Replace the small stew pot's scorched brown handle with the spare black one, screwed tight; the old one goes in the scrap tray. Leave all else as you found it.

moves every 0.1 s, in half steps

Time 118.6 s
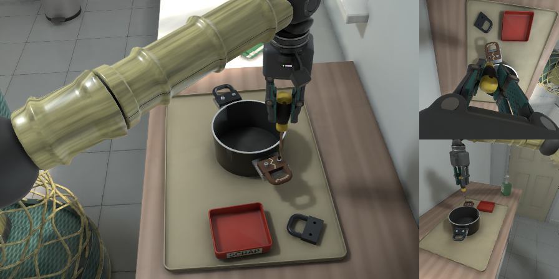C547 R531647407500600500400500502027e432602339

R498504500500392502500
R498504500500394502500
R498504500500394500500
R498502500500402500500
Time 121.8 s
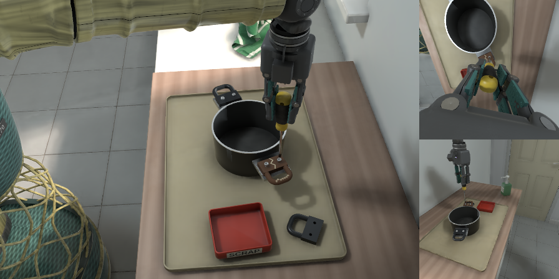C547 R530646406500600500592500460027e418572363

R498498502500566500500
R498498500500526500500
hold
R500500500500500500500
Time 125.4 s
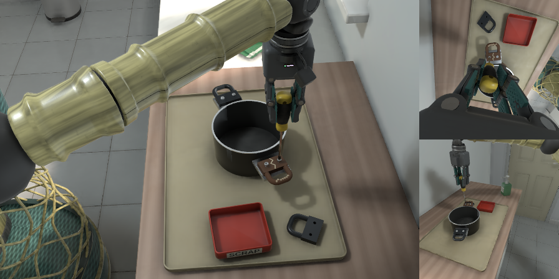C547 R530647407500600500400500491027e431600339

R498504502500394502500
R498504500500394502500
R498504500500394500500
R498504500500396500500
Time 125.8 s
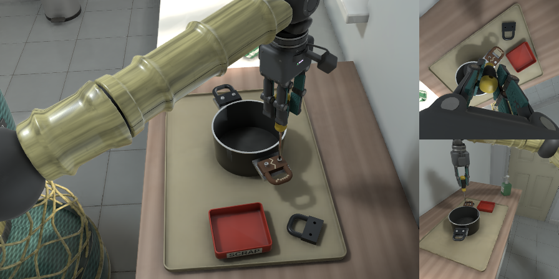C547 R530647407500600500436500423027e433606337

R498504500500396500500
R500504500500402500500
R500504500500438500500
hold
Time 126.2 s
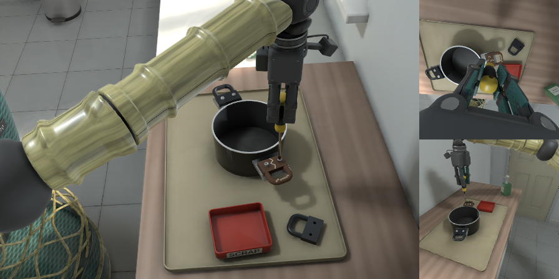C547 R530647406500600500487500401027e434610336

R500504502502496500500
hold
R500502502500496500500
R502496502500486500500
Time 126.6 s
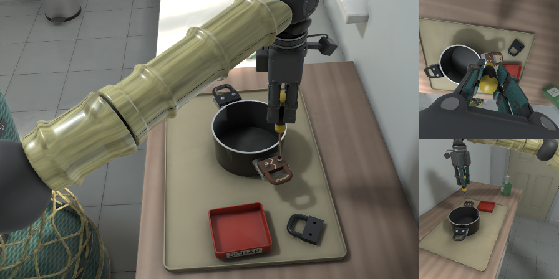C547 R530647406500600500490500400027e434610336

R502488502500474500500
R500488502502476500500
R498492502500492500500e496492501
R498496500500536500500e491476505
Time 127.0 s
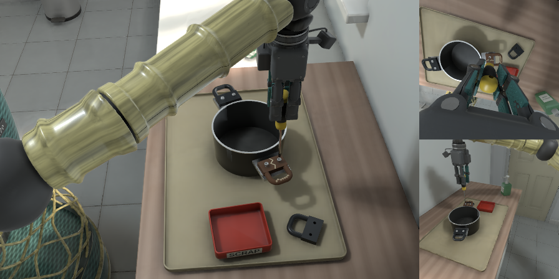C547 R530646406500600500498500400027e434609336

R500498502500580500500
R501498504500600500500
R500498502500604500500
R502498500500604498500
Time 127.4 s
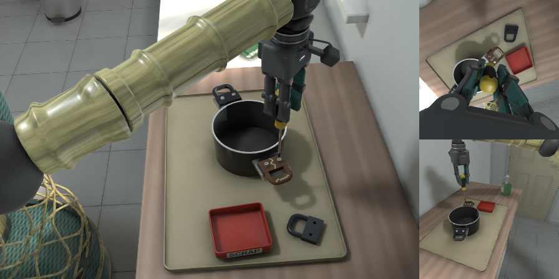C547 R530645407500600500431500428027e432604338

R502498500500606498500
R500498502502606500500
R502498502502606500500
R502500500500608500500
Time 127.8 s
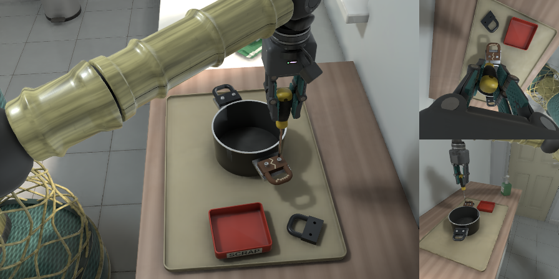C547 R531646407500600500400500499027e431599340

R502498500500608500500e488468516
R502498500500608498500
R500498498500608498500
R500498498500608500500
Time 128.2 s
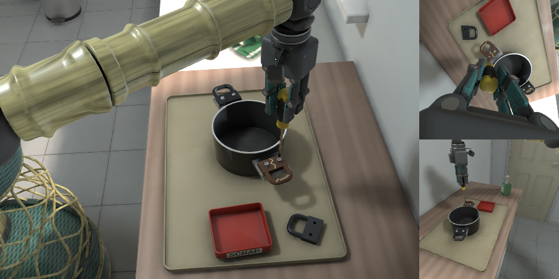C547 R531646406500600500431500573027e428592344

R500498498500608500500
R500498500500606498500
R500498498500606498500
R500498498502608500500e483466526
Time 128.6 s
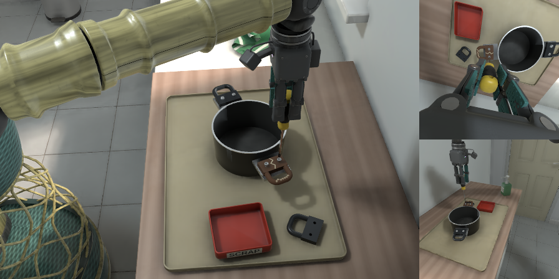C547 R531646406500600500505500600027e425586348

R498500500502608500500
R498498500500610500500
R498498498500612500500
R498500498500612500500
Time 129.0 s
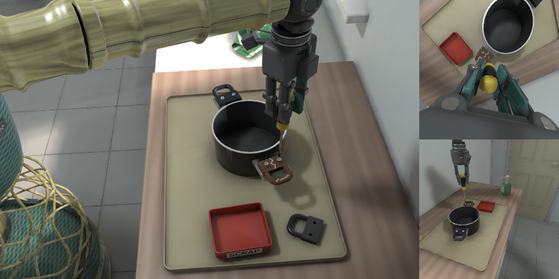C547 R531646406500600501578500563027e422579354

R498498498500612500500
R498498500500608500500
R498500500498596500500
R498500500498558500500
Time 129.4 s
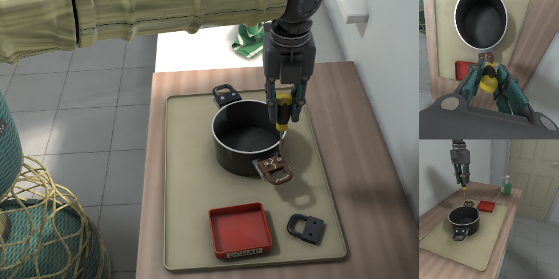C547 R530646406500600500600500494027e419573362

hold
hold
R500500500500500500500
hold
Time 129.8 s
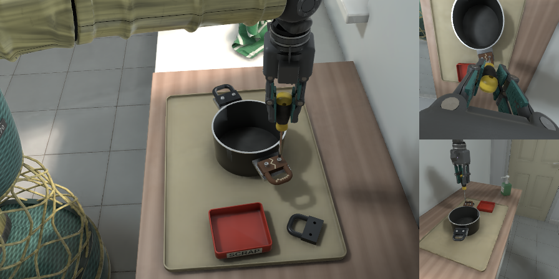C547 R530646406500600500599500490027e419573363

hold
R500508502500490500500e504508487
R500516502500480500500e511522472
R500514500500464500500e512524468
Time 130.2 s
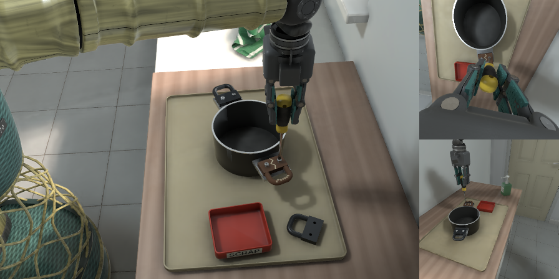C547 R530647406500600500600500501027e420575360

R500504500500450500500
R500504502500442500500
R502504502500442500500
R502504500502442502500
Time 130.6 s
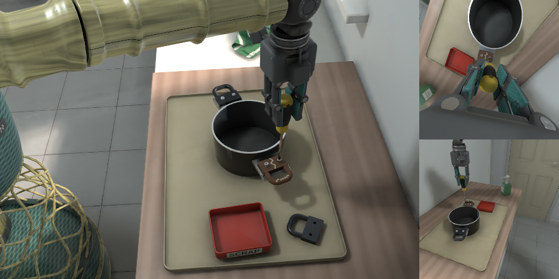C547 R530647406500600499591500542027e422578355

R500504500502442502500
R500504502500442500500
R500504502500440500500
R500504502500440500500
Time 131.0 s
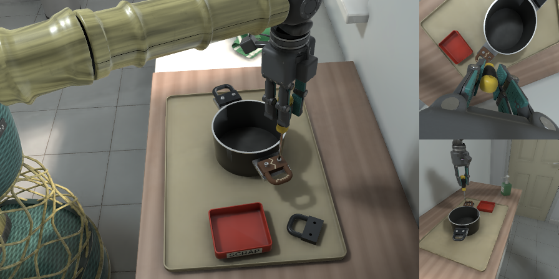C547 R531647406500600500564500577027e424582351

R500504502500442500500
R500504502500442502500
R500504502500442502500
R500506502502442502500
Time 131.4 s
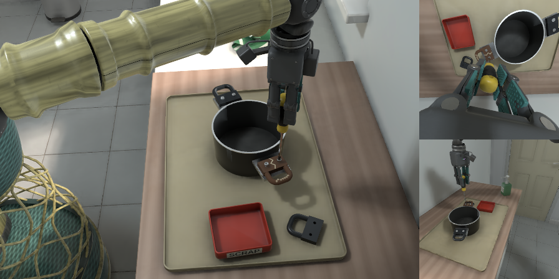C547 R531647406500600499526501597027e425586348

R500506502502440500500
R500506502500440500500
R500506502500442502500
R500506502500442502500
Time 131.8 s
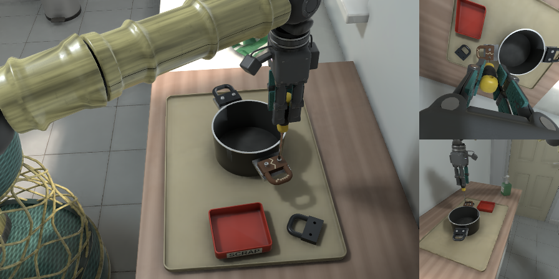C547 R531647406500600499482501598027e427590345

R500506500500438502500e503508496
R498506502500422502500
R498504502500404502500
R500504502500394502500
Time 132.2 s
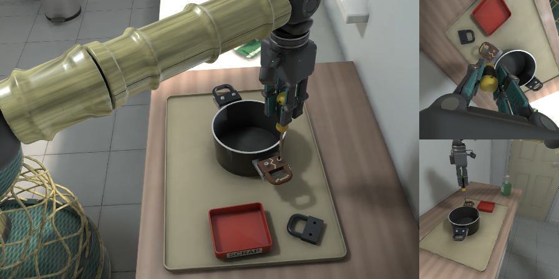C547 R531647406500600500428501569027e428593343

R498504502500394502500e510526487
R498504502500394502500
R498504502500392502500
R498504500500392502500
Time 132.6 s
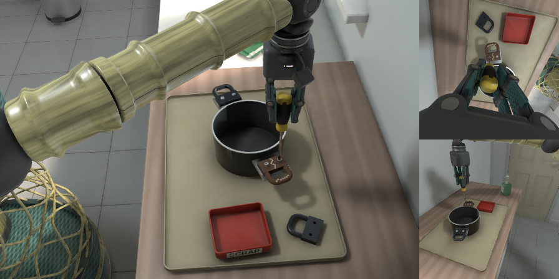C547 R530647406500600500400500496027e430599340

R498504500500394502500
R498504502500394500500
R498504502500394500500
R498504500500394502500
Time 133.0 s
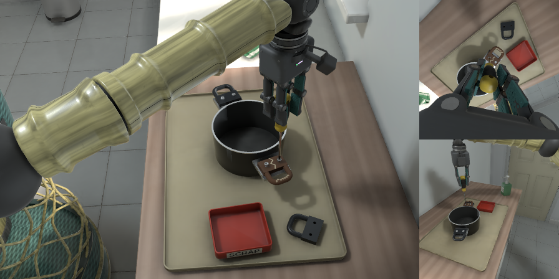C547 R530647406500600500433500426027e432604337

R500504500500394502500
R500504500500396500500
R500504500500428500500
R500504500500470500500
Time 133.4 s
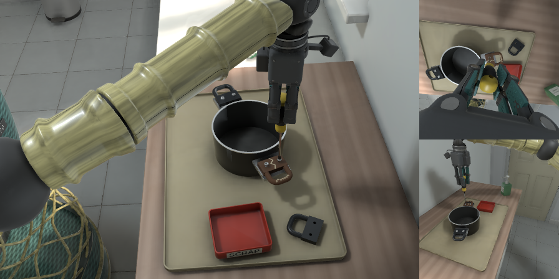C547 R530647406500600500487500401027e434609336

hold
R500504502
R500504502500498500500
R500496502500474500500
R500488500500444500500
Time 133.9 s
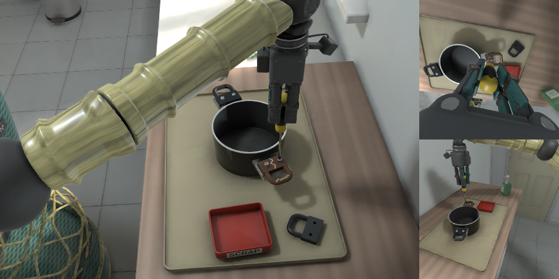C547 R530647406500600500496500400027e434609336

R500476500500452500500
R498472502
R489468508498506502500
R479466513499520504500
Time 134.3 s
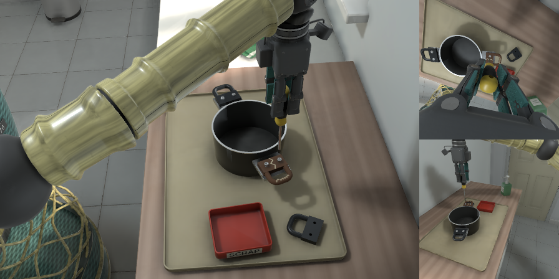C547 R529642406499600500515500401027e434608337

R460476521499538508500
R444494532502556514500
R432506537504568518500
R427508540507574519500
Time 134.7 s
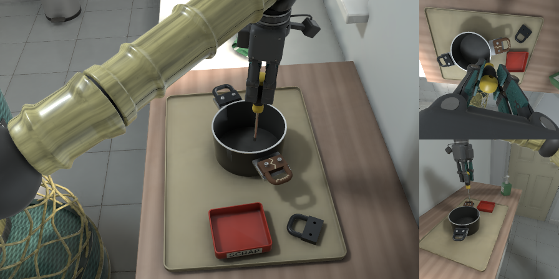C547 R518640413491600502477500403027e432604336

R423506542509578519500
R423508542510578517500e469482464
R423508544514578516500
R423506544516578514500
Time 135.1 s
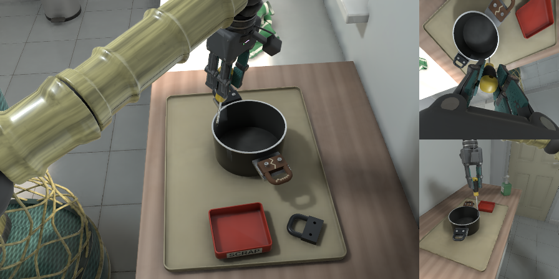C547 R502641422484597517428500431027e425601329

R425512544518578512500
R425518542519578510500
R431536539519572506500
R440554534517562504500
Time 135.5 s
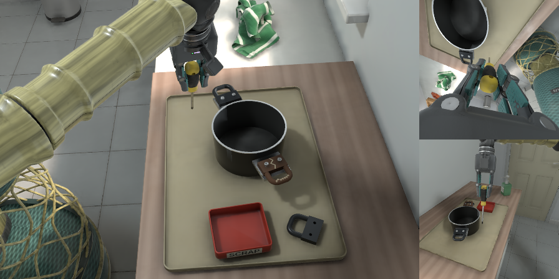C547 R486646431494593535402501481027e414598317

R457572524512544502500
R476580513508526501505e487510477
R489582508506512501500e500518486
R496574503502504500500
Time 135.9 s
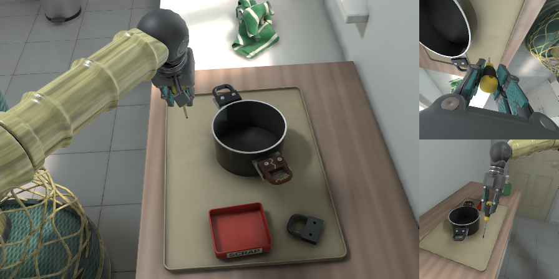C547 R480663435501591542400500504027e411600312

R498554500
R498532500
R499520490496500501500
R501518478492500501500
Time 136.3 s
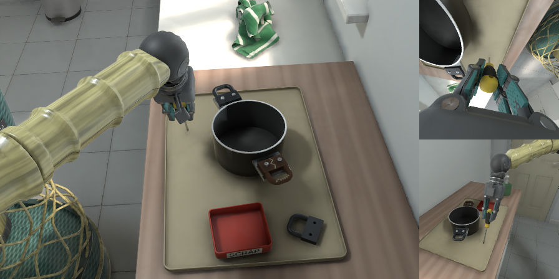C547 R479671434502591541400500504027e412602311

R499526464486500500500
R498540454478500501500
R497554450472500502500
R497566450470500502500
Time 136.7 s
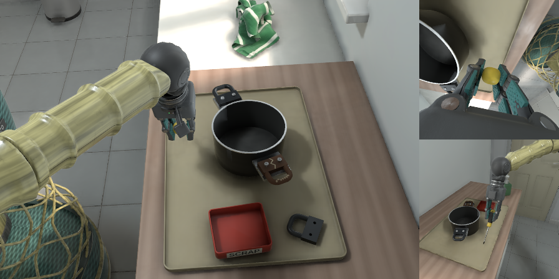C547 R479679424501596529400500504028e411601311

R498568456470500500500
R497568464470500500500
R499564476474500501500
R498554484478500501500
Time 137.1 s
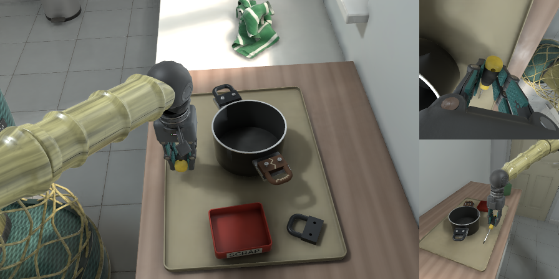C547 R479694416500600509400500504027e414598317

R499540490484500500500
R499528494488500500512
R500516498
hold
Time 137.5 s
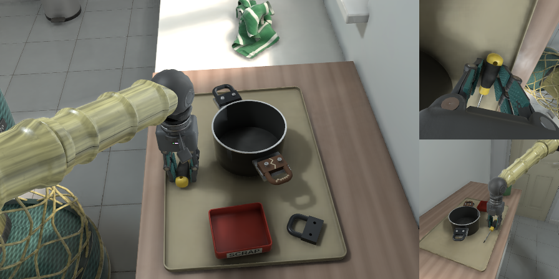C547 R479700415500600501400500504040e417598321

hold
hold
hold
R500486502
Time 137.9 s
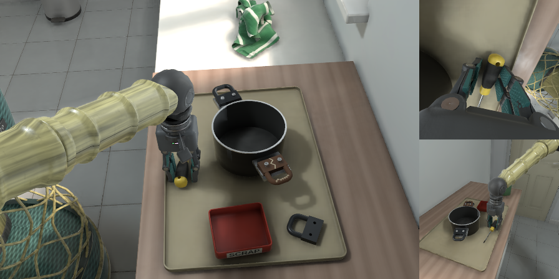C547 R479700415500600500400500504040e417597321

R500468502
R502438500500502500500
R510414497500506502500
R533400494500522500500
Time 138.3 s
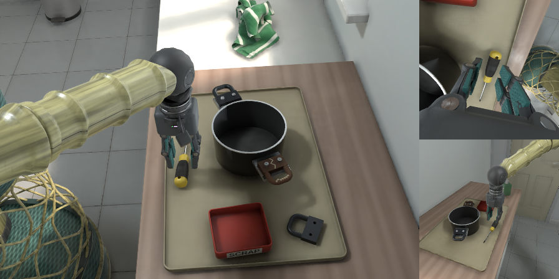C547 R480685414500600500400500508040e414593321

R557404489500540500482
R587424485500558500500
R610450478498574500500
R622470474498582500500
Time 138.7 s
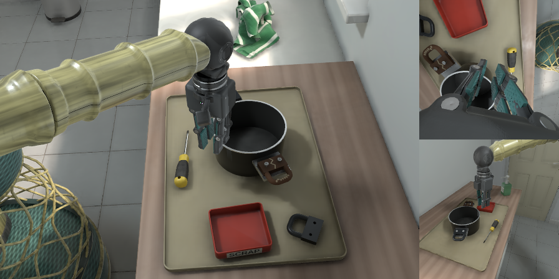C547 R501670410500600500415500553022e414587328

R622482476500582500500
R612492477500576498500
R598504479498568498500e538504560
R571526485498550498500
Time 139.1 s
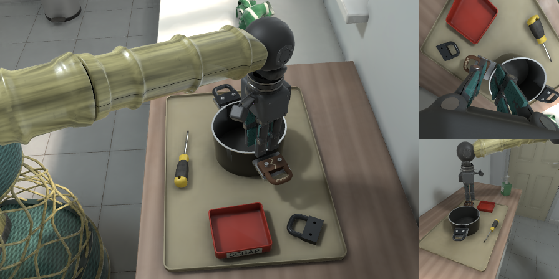C547 R523669405499600500454499589022e423588341

R543544492499530496500
R520544495499514496500
R504532497
R498516502
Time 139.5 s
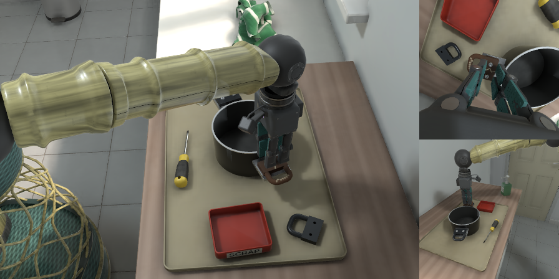C547 R527677405500600500463500593022e427591344

hold
hold
hold
hold
R500502500500500500496
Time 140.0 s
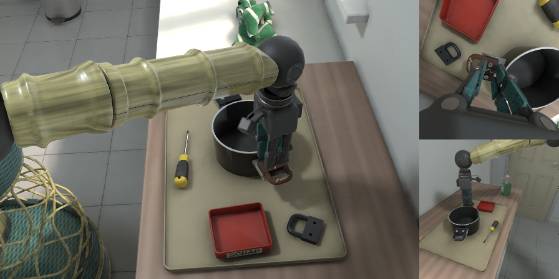C547 R527677405500600500463500593022e427591344

R502506500
R502512500
R502514500
R502512500
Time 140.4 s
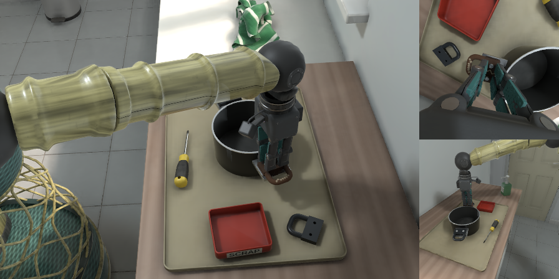C547 R527680405500600500463500593018e428592344

R500508500
hold
R500500500
R500500500500500500483
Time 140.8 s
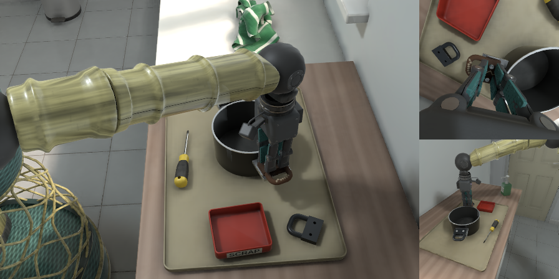C547 R527681405500600500463500593018e428593343

R500500500
hold
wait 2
R500496500
R500494500
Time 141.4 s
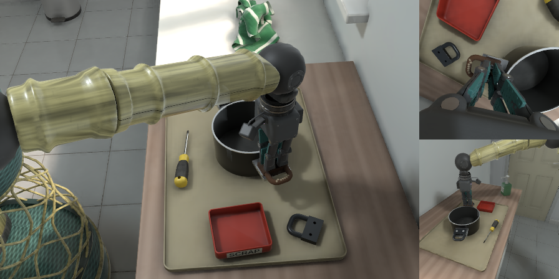C547 R527681404500600500463500593009e428593343

hold
hold
hold
R500494502
R498486502
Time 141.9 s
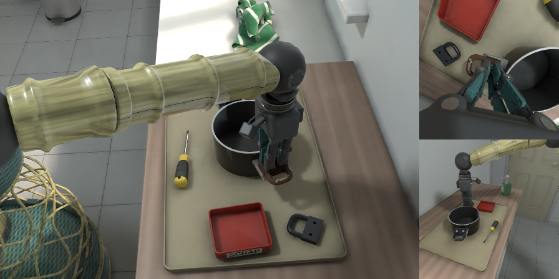C547 R528680404500600500463500593009e428592344

R498480500
R500478500
R500474500
R500470500
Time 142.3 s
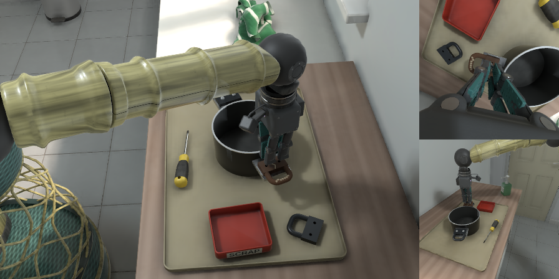C547 R527675404500600500463500593009e427591344

R503462492500494500500
R509462479500486502500
R518484453500472502500
R528514434500458500500
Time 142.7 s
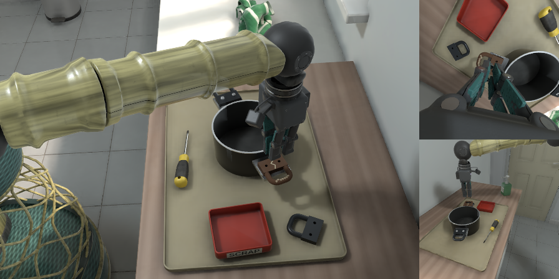C547 R529668399500600500452500588009e426591341

R537534414500448500500
R538542408500442500500
R538542408498442500500
R535540415498446498500e511546472
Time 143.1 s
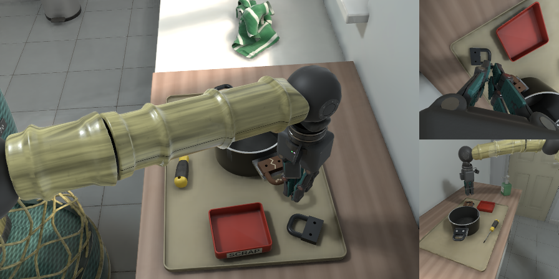C547 R538677380499600500421499561009e429603332

R529536432500456498500e507536479
R520532453500470500500
R509526477498484500500
R503524492498494498500
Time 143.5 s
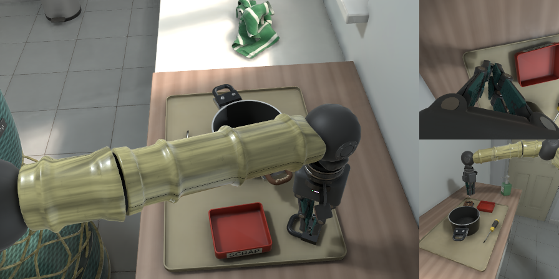C547 R542684369499600500409499540009e430610329

R500512500
hold
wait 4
R498498502
hold
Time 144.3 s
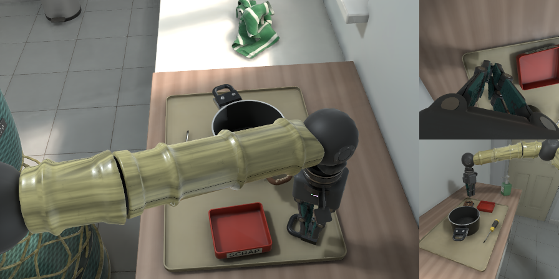C547 R542686369500600500408500540009e430610328

hold
R500498500
hold
R500500502
R501504506
R504512512
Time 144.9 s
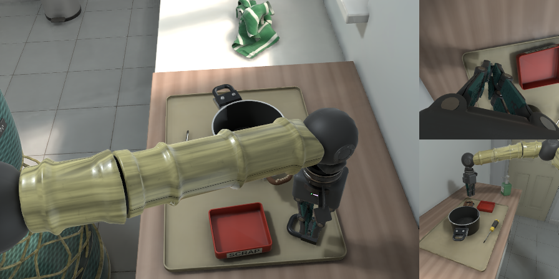C547 R542686369500600500408500540009e430611328

R506520517500502500500
R509524521
R509526523500502500500
R509522521
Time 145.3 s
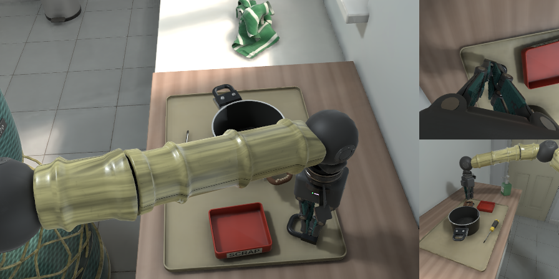C547 R544691373500600500409500541009e433613331

R506514513
R501506508
hold
hold
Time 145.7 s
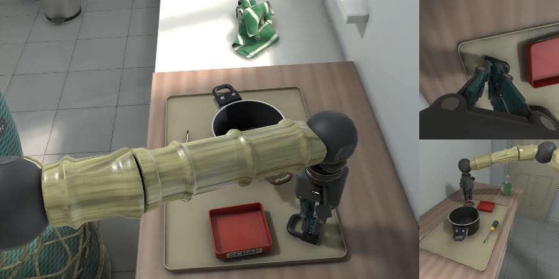C547 R545693375500600500409500541009e434614332

hold
hold
R500500500
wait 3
R502500502500502500500
R503502504
R502504502
